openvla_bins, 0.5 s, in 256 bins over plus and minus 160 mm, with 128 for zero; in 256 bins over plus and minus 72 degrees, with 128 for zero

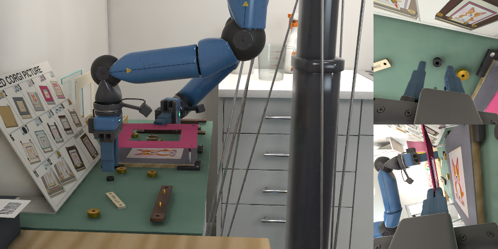R -79 -1 1486, -30 32 -90, 1 94 33, 1. L -185 94 1222, 0 97 23, 7 -23 97, 34. Base. Camera 418, 0 -97 -23

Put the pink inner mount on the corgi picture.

128 129 129 127 130 129 0 128 128 128 128 128 128 94 128 128 128
